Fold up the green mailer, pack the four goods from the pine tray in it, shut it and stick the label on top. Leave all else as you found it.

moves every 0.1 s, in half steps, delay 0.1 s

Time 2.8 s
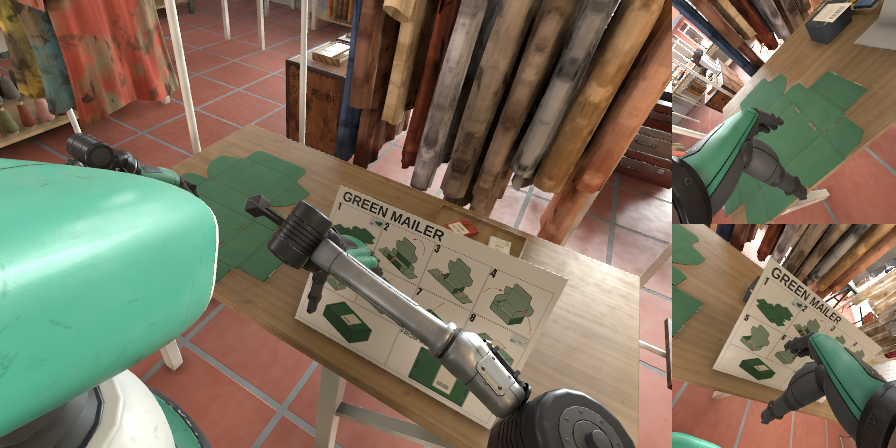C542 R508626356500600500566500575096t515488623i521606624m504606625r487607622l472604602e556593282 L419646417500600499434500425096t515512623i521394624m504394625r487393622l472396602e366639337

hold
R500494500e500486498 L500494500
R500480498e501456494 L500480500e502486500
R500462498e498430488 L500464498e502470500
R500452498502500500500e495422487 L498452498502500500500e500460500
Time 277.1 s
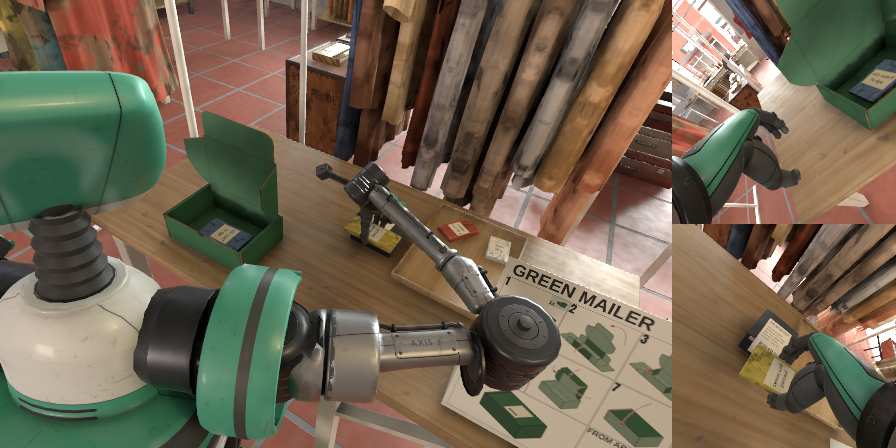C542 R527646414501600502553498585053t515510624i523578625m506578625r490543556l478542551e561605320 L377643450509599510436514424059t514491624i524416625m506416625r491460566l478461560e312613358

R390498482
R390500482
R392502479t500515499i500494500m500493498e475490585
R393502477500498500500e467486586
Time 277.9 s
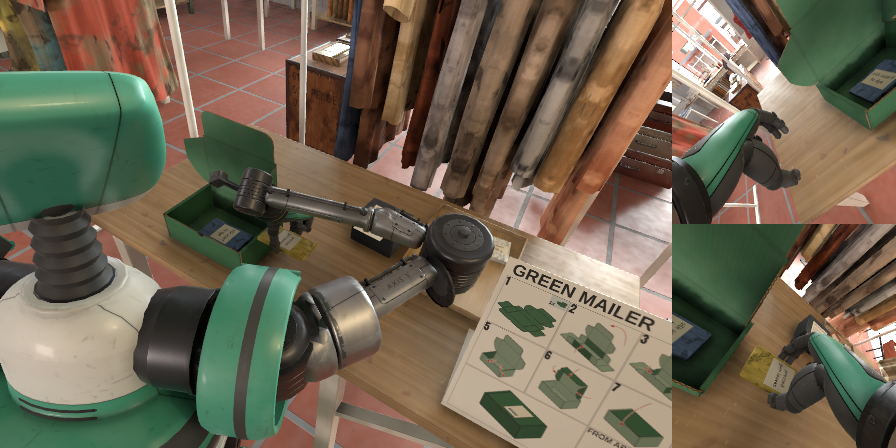C542 R483646404501600502552498586053t514510624i524578626m507578625r490543556l478542551e549601355 L377643450509599510436514424059t514491624i524416625m506416625r491460566l478461560e312613358

R399506515e412436577
R406502540e407442564
R417500562e415476554
R430504578e427498544
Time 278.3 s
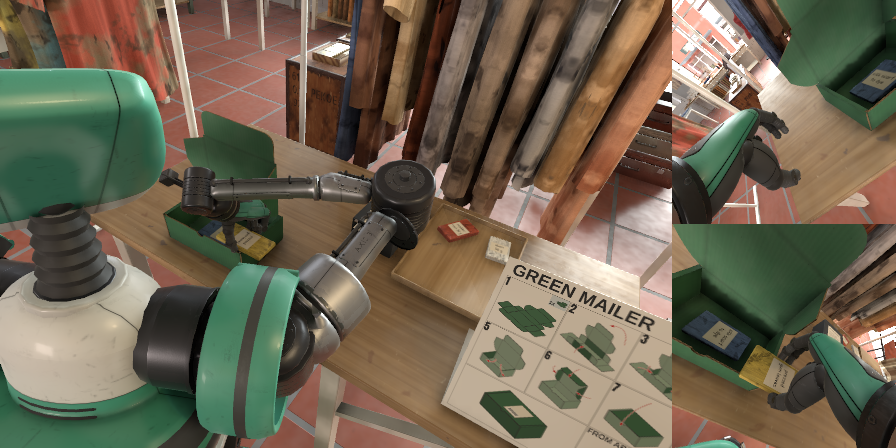C542 R460648404501600501552498586053t514510624i524578626m507578625r490543556l478542551e529590373 L377643451509599510436514424059t514491624i524416625m506416625r491460566l478461560e312612358

R443506591
R452512594
R464528583
R475542566
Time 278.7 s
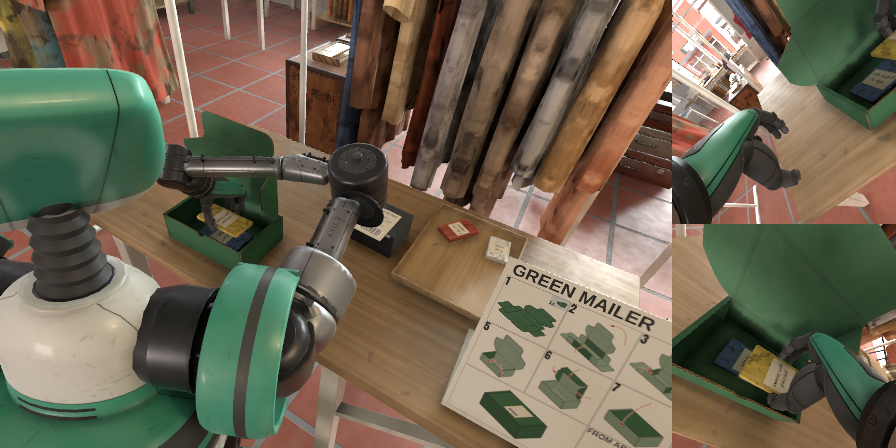C542 R444649424501600500552499586053t514510624i524578626m507578625r490543556l478542551e513591381 L377643450509599510436514424059t514491624i524416625m506416625r491460566l478461560e312612358

R488560539
R499572515e491530508
R504566501
R502552500t501511499i500495499m499495499
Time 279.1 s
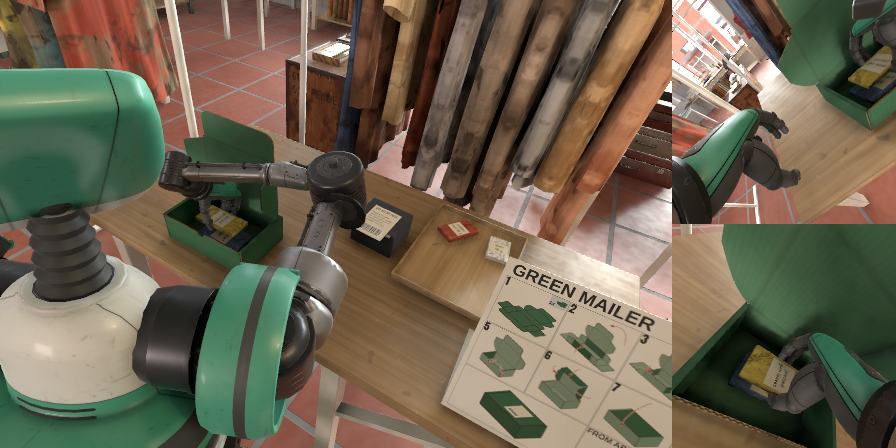C542 R440659433501600500552499586053t514510624i524578626m507578625r490543556l478542551e507597384 L377643451509599510436514424059t514491624i524416625m506416625r491460566l478461560e312613358

R500528500t500504500i500498500m500498500
Rt500499500i500501500m500501500
R502500498t500499500i500502500m500501500
Rt500499500i500502500m500502500
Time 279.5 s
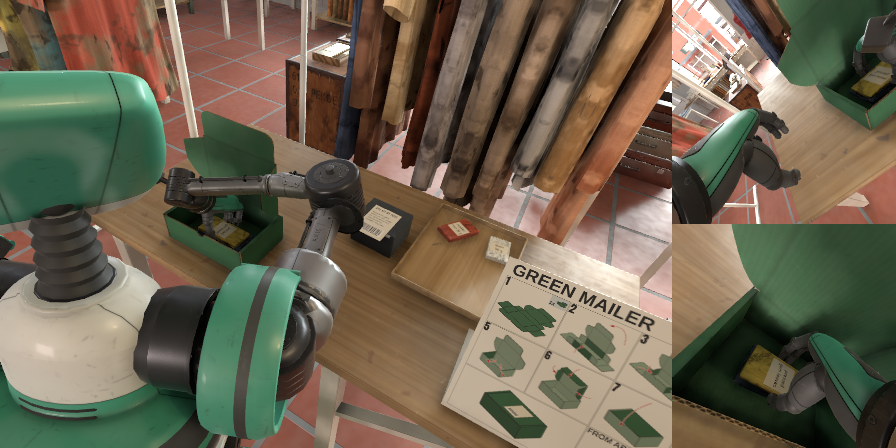C542 R440669433501600501552499586054t514509624i524578626m506578626r490543556l478542551e506601385 L377643450509599510436514424059t514491624i524416625m506416625r491460566l478461560e312613358

Rt500498500i500502500m500502500
Rt500495500i500507500m500507500r500499501l500499501
Ri500508500m500507500r500499502
Rt501499500r500498506l501498505
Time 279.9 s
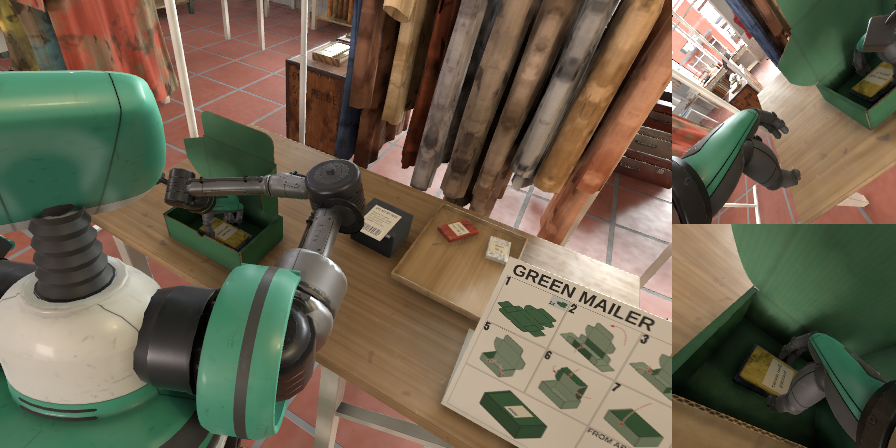C542 R440669433501600501552499586061t514506624i524582626m506582626r490543556l478541551e507601385 L377643450509599510436514424059t514491624i524416625m506416625r491460566l478461560e312613358

Ri500502500r500499504l501499504
hold
Rt500501500r500498503l500500502
Rt500501500r500498503
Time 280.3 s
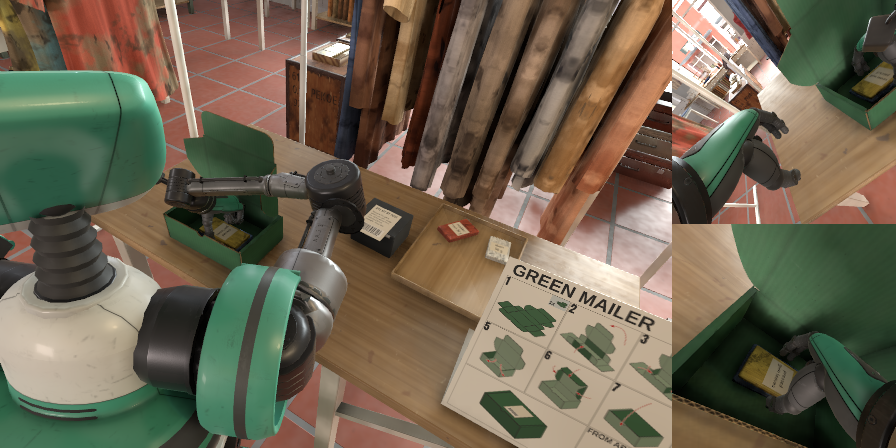C542 R440669433501600501552499586068t515505624i524588626m506587626r490541561l478540555e507601385 L377643450509599510436514424059t514491624i524416625m506416625r491460566l478461560e312613358

Rr500499503l500500502
Rr500500502
Rl500500502
Rr500501501
Rr500501501l501500501
Rl501500501
R500494500
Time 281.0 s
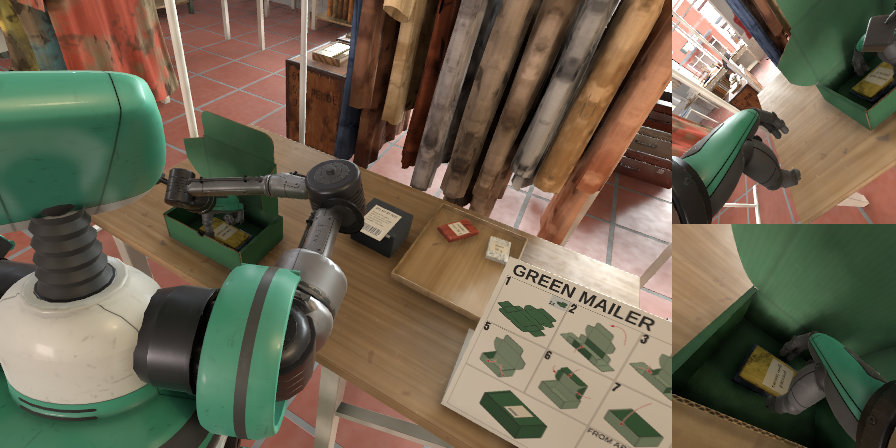C542 R440669433501600501552499586067t515505624i524588626m506587626r490540565l478539559e507601385 L377643450509599510436514424059t514491624i524416625m506416625r491460566l478461560e312613358

R500468500
R502440500
R503422493e509460492
R506420480e512456489
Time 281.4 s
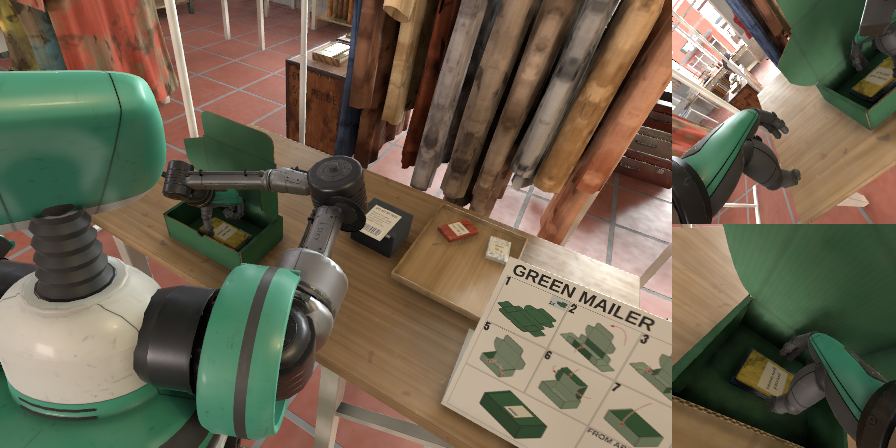C542 R440662433501600501552499586067t515505624i524588626m506587626r490540566l479539559e508598384 L377643450509599510436514424059t514491624i524416625m506416625r491460566l478461560e312613358

R519440451499500496500e527464484
R531466424499500494500
R541480412499500494500
R551488410498502492500e543470473
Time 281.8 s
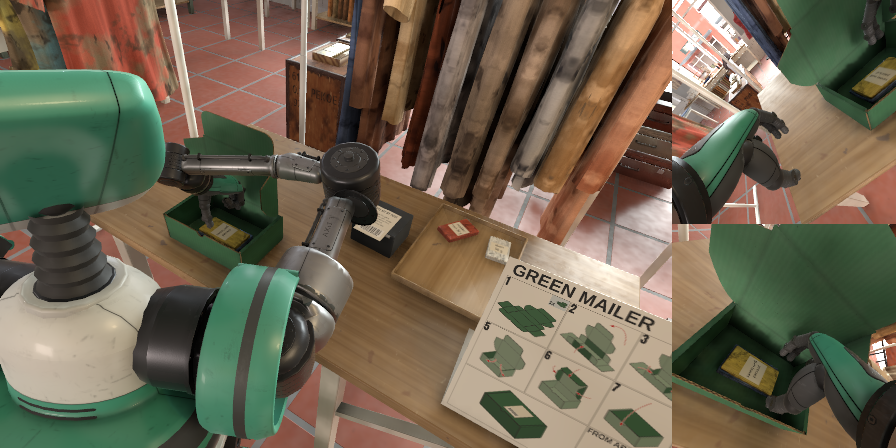C542 R443650425502600501551498586067t515505624i524588626m506587626r490540566l479539559e513591381 L377643450509599510436514424059t514491624i524416625m506416625r491460566l478461560e312613358

R562494416498502492500e550458463
R571496428496500493500t500498500i500502500m500503500e558464453 Le500500500
R585496446e574482444
R595496466e586498431
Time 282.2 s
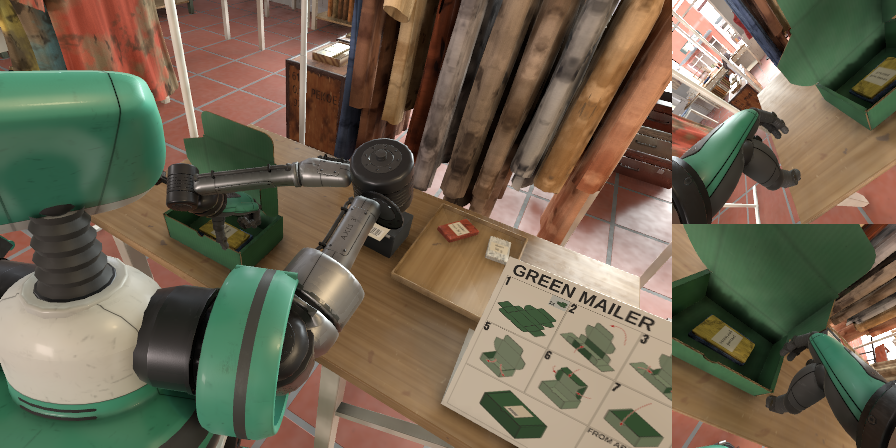C542 R458647405508600501551495586068t515505624i524588626m506588626r490540566l479539559e525584373 L377643450509599510436514424059t514491624i524416625m506416625r491460566l478461560e312613358

R600496492e584510423
R600494512e576520421
R599490527500500498500
R600492530499496496500
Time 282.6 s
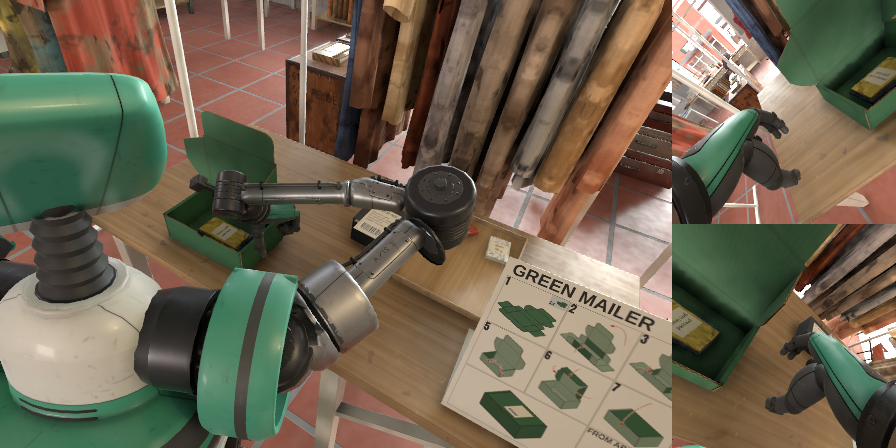C542 R480646403508600500551495586071t515504624i524590626m506590625r490540566l479539559e544585357 L378643450509599510436514424059t514491624i524416625m506416625r491460566l478461560e312613358

R601494532499490496500
R601496534499486496500
R599500537501478494500
R599502537501472494500
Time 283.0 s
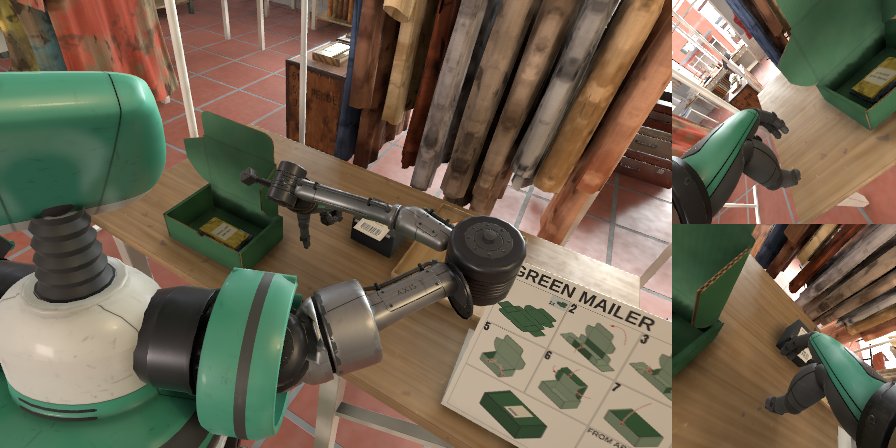C542 R501645411510599500545495589071t515504624i524590626m506590625r490540566l479539559e556593339 L377643450509599510436514424059t514491624i524416625m506416625r491460566l478461560e312613358

R599502537501470494500
R597500537501470494500
R598502539500468492500
R598502539500468492500
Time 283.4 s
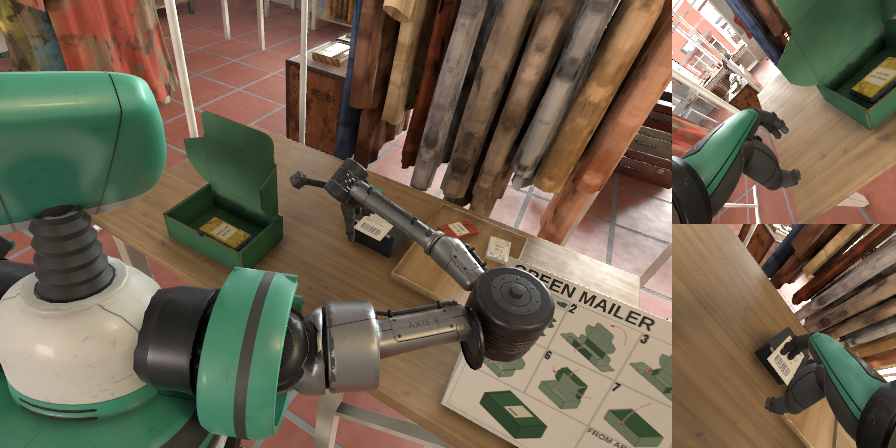C542 R521645419514599502528494596071t515504624i524590626m506590625r490540566l479539559e561601324 L377643450509599510436514424059t514491624i524416625m506416625r491460566l478461560e312613358

R598500539501470494500
R596500540501470494500
R598500539501468494500e501496504
R598502539501468494500e501490514
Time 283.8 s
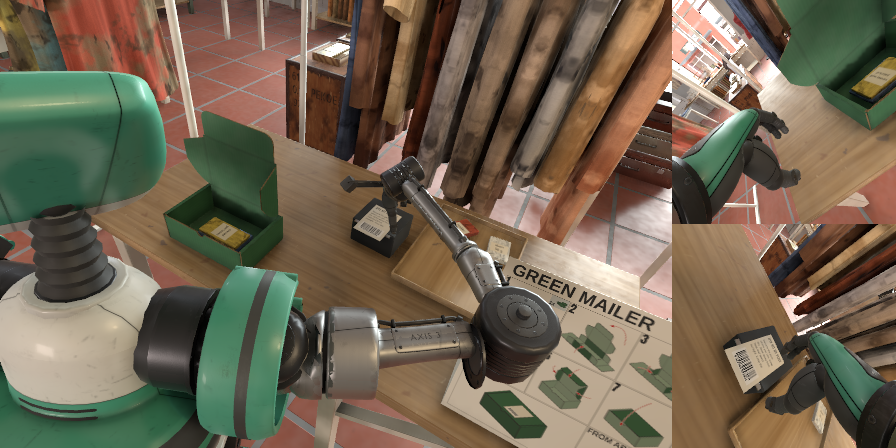C542 R545645429519598506501494600071t515504624i524590626m506590625r490540566l479539559e561603320 L377643450509599510436514424059t514491624i524416625m506416625r491460566l478461560e312613358

R596500540501468494500e499488525
R596500540501468494500e494488538
R596500540500470492500e492486551
R596506538500472492500
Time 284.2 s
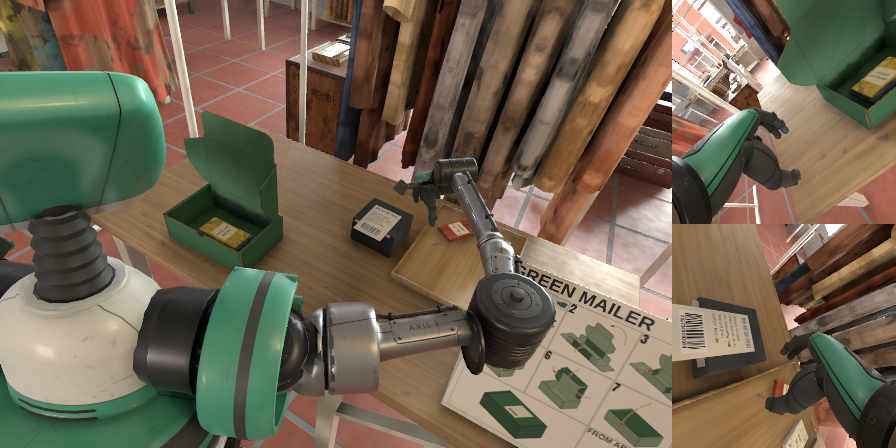C542 R564646437521597510480494598071t515504624i524590626m506590625r490540566l479539559e560601326 L378643450509599510436514424059t514491624i524416625m506416625r491460566l478461560e312613358

R589520535501476494500
R582534532501484496500
R571550528501492496500
R562558524
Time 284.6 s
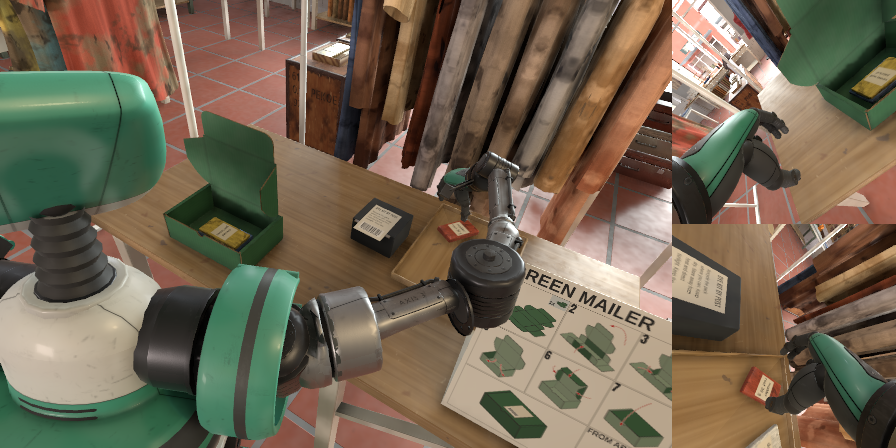C542 R586650446523596514461496592071t515504624i524590626m506590625r490540566l479539559e556601341 L377643450509599510436514424059t514491624i524416625m506416625r491460566l478461560e312613358

R540542516
R514518507
hold
hold
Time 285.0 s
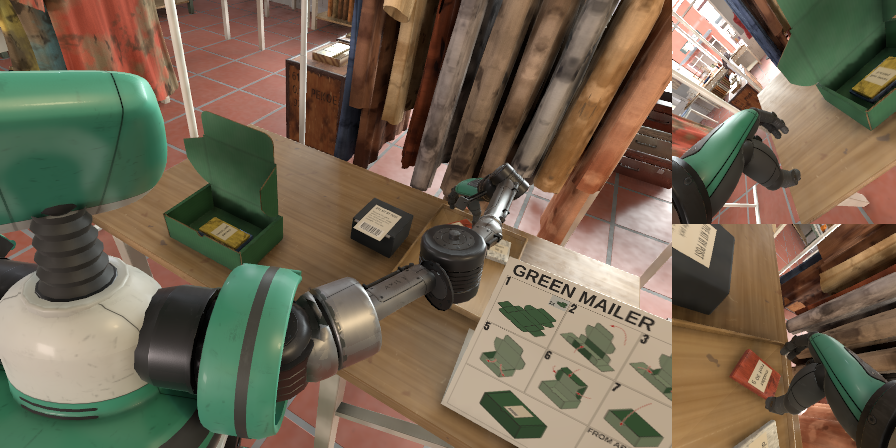C542 R595659450523596515460496591071t515504624i524590626m506590625r490540566l479539559e550606353 L378643451509599510436514424059t514491624i524416625m506416625r491460566l478461560e312613358

R500514498
R500528498
R498532498
R498530500
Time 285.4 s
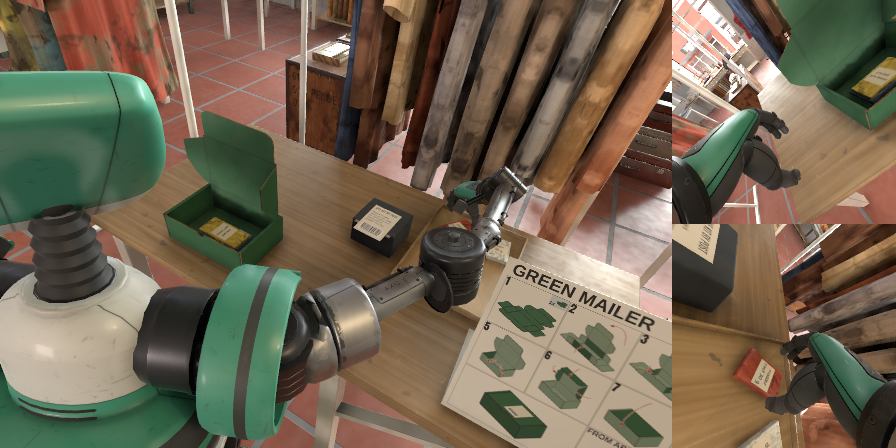C542 R595662450524596515460496591071t515504624i524590626m506590625r490540566l479539559e551608352 L377643450509599510436514424059t514491624i524416625m506416625r491460566l478461560e312613358

R500530500
R500528500
R500528498
R500528498
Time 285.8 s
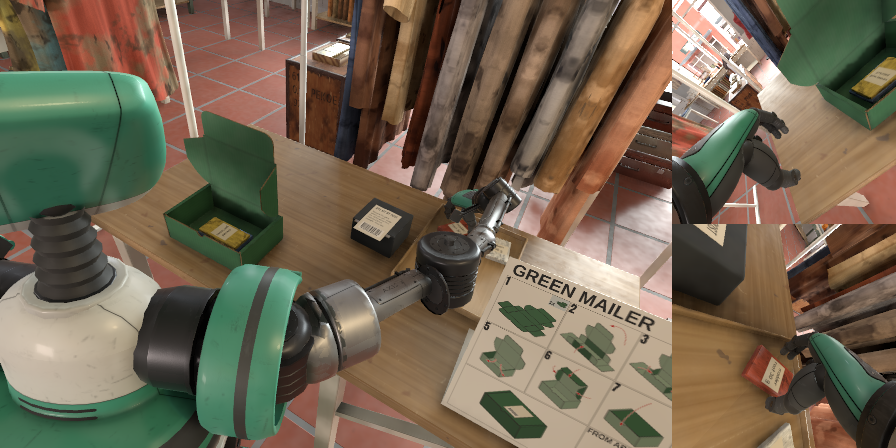C542 R595668450524596515460496591071t515504624i524590626m506590625r490540566l479539559e550611353 L377643450509599510436514424059t514491624i524416625m506416625r491460566l478461560e312613358

R500516500
hold
Rt500506500i500496500m500495500
Rt500512500i500490500m500489500
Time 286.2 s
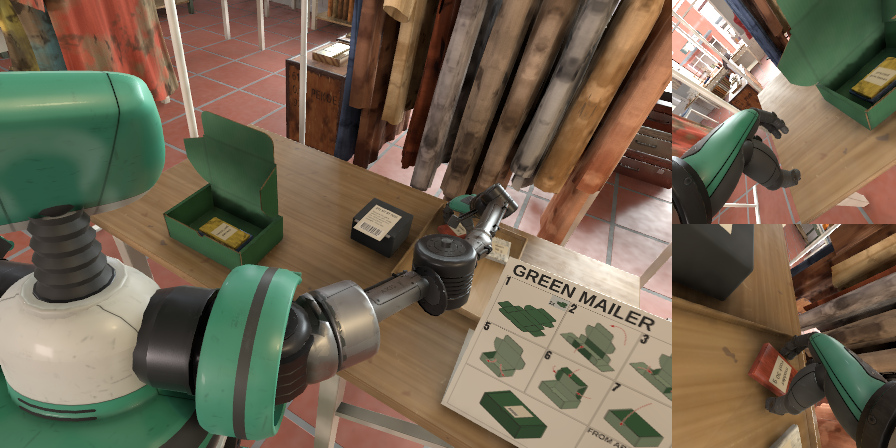C542 R595672450524596515460496591072t515503624i524590626m506590625r490540566l479539559e549612354 L377643450509599510436514424059t514491624i524416625m506416625r491460566l478461560e312613358

Ri500490500m500488500
Rt501505500i500490500m500495500
Rt501498500i500496500m500500499
Ri500496500
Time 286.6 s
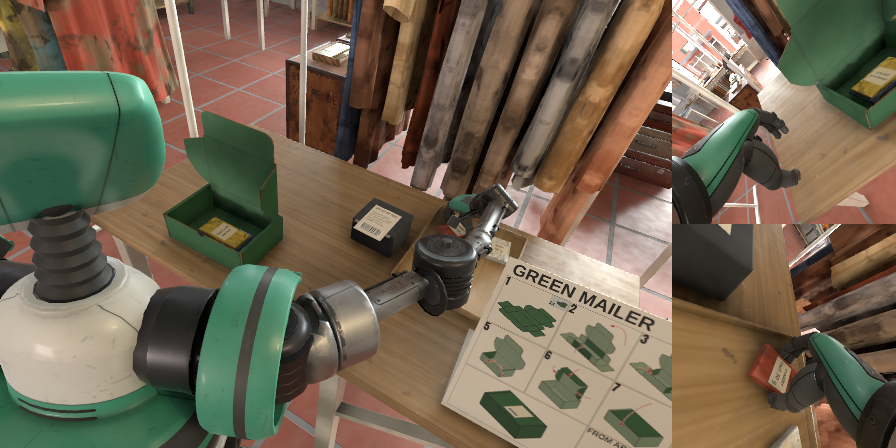C542 R595672450524596515460495591056t514510624i524582626m506581626r490540566l479539559e549612354 L377643450509599510436514424059t514491624i524416625m506416625r491460566l478461560e312613358

Rt501500500i500500499m500499500
Rt501506500i500497500m500496500r500500499l500500499
Rt501511499i500495499m500494499r500500497l500500497
Rt502513499i500493500m500493499
Rr500500497l501500497
Rt501514499i500492500m500492499r500500497l501501498
Rl501501498
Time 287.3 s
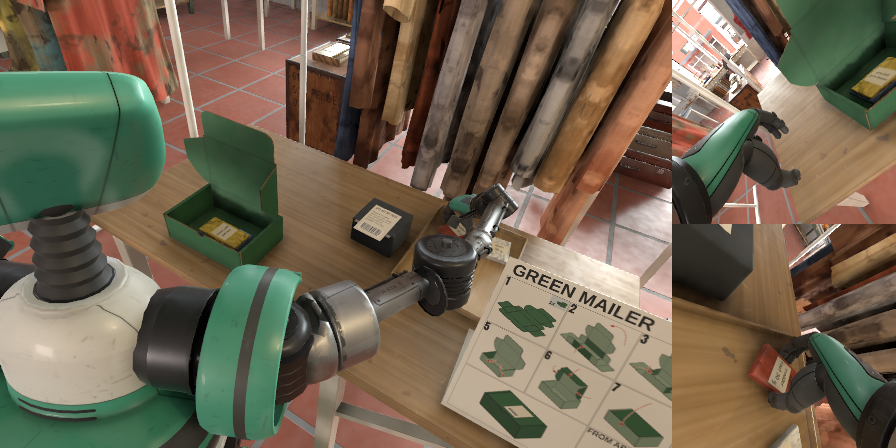C542 R595672450524596515460495591054t514512624i524580625m507580625r490540563l479540556e549612354 L377643450509599510436514424059t514491624i524416625m506416625r491460566l478461560e312613358

Rr500500497l500500498
hold
Rr500501497l500500498
R500496498
R500478498
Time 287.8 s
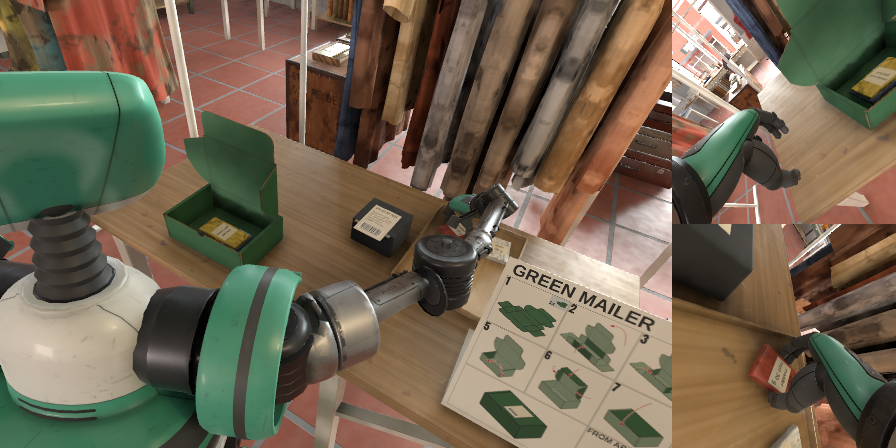C542 R595672450524596515460495591053t514512624i524580626m507580625r490541558l479540553e549612354 L377643450509599510436514424059t514491624i524416625m506416625r491460566l478461560e312613358

R502460500r499501498l500501499
R500454498
R500464498
R500482500r500502499l500501499
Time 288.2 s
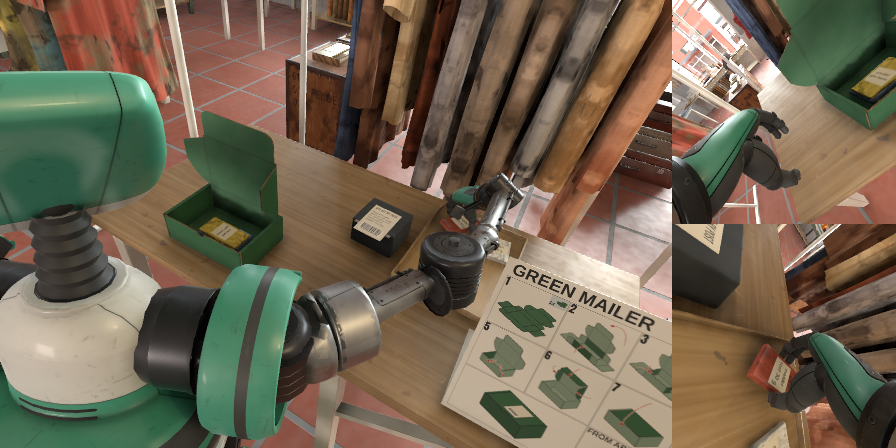C542 R595664449524596515460496591053t514512624i524579626m507580625r490542556l478541552e551609352 L377643450509599510436514424059t514491624i524416625m506416625r491460566l478461560e312613358

Re499490504
hold
hold
hold
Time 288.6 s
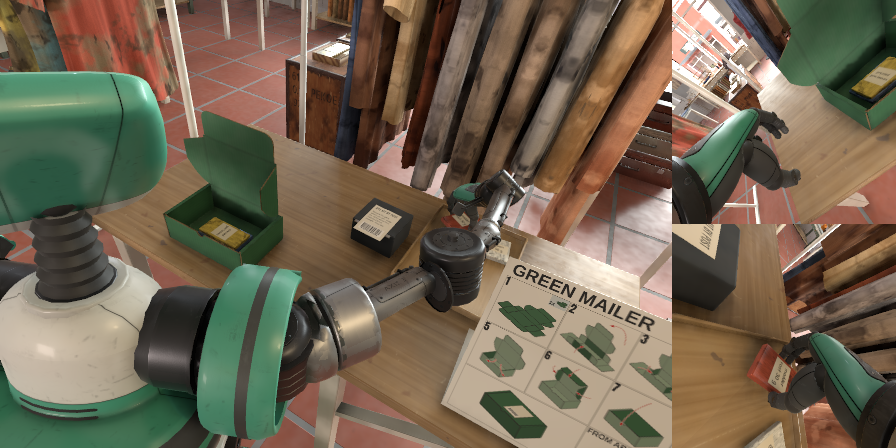C542 R595663450524596515460496591053t514512624i524579626m507580625r490543556l478542551e551607352 L378643451509599510436514424059t514491624i524416625m506416625r491460566l478461560e312613358

R482458493
R465418487500502500500
R447418478500508500500
R431444471498514502500
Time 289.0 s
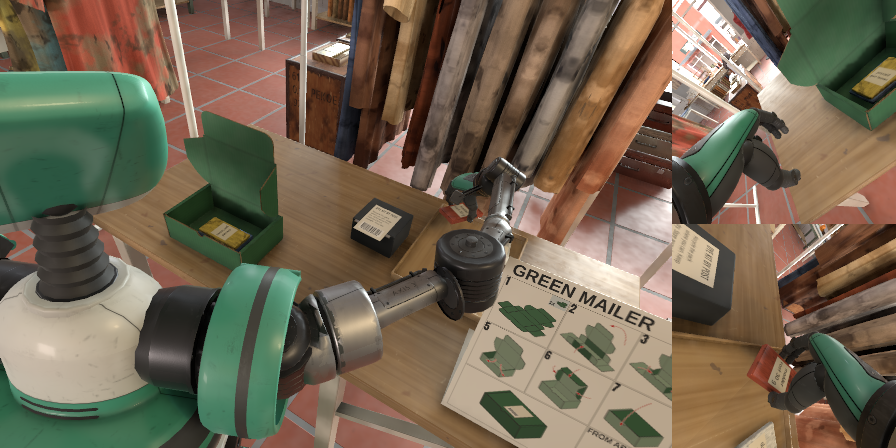C542 R590652448524596515461496592053t514512624i524579626m507580625r490543556l478542551e554603346 L378643451509599510436514424059t514491624i524416625m506416625r491460566l478461560e312613358

R414470469498522502500
R401490465500526500500
R395498464500528500500
R394496463500530502500
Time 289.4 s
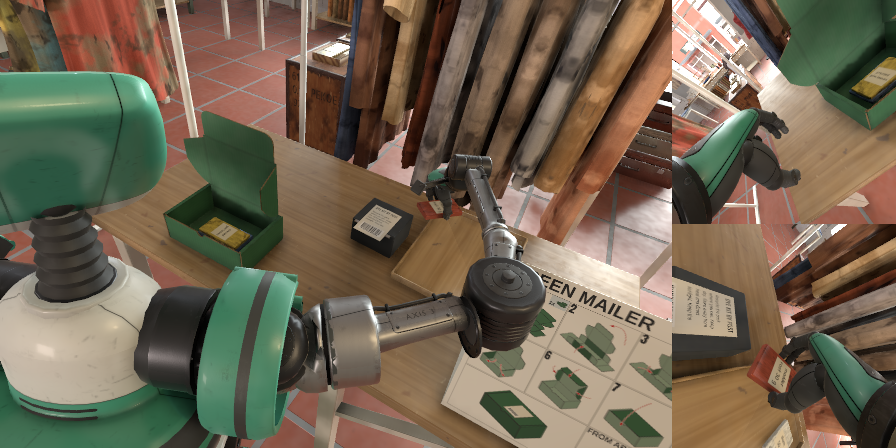C542 R571646440527596510477496597053t514512624i524579626m507580625r490543556l478542551e559600329 L378643450509599510436514424059t514491624i524416625m506416625r491460566l478461560e312613358

R394496463498530502500e505500476
R395496464498530502500e502496491
R395498464498530500500e499492504
R394500463498530500500e494488520
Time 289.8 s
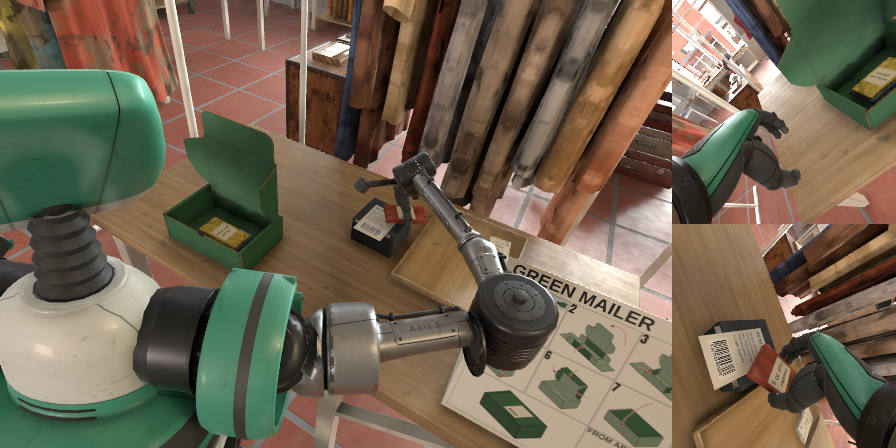C542 R551645432527596505497495600053t514512624i524579626m507580625r490543556l478542551e561600323 L377643450509599510436514424059t514491624i524416625m506416625r491460566l478461560e312612358

R395498464498530500500e492478532
R394498463498530500500e489474545
R394498463498530500500e483466557
R396498462498530500500e472458571
